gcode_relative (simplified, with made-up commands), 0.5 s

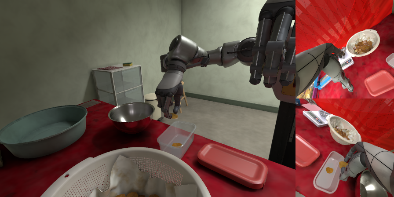R 511 -354 122, 0 0 -100, 99 10 0, 11, tips 17 31 122, 18 69 124, 7 48 70, -11 46 62. L 552 -109 296, 0 0 -100, -100 0 0, 104, tips 9 10 133, 25 -112 135, 6 -113 135, -11 -113 131. Camera 897 -68 360, -66 -67 -34, -69 72 -9

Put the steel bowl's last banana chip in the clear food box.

T1 G91 G1 X-1.7 Y19.7 Z-35.5 A-0.1 B0.2 C2.2 S0.0
T2 G91 G1 X0.1 Y0.2 Z0.0
